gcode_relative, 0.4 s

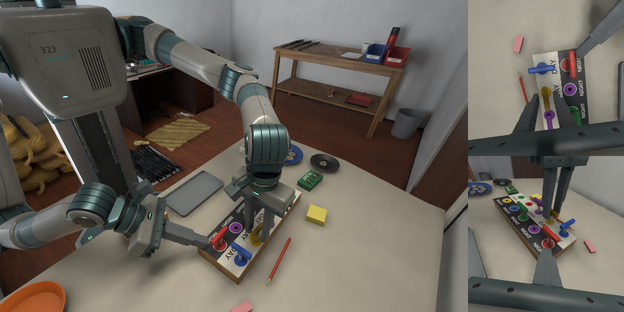R 674 6 832, 47 62 -63, 80 -60 0, 0. L 759 114 854, 0 0 -100, -99 -14 0, 34. Camera 964 -175 1343, -57 57 -59, 70 71 1

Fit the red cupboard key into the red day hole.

T1 G91 G1 X-0.2 Y-0.5 Z1.0 A0.0 B0.0 C0.0 S0.1
T2 G91 G1 X-4.5 Y-7.4 Z30.0
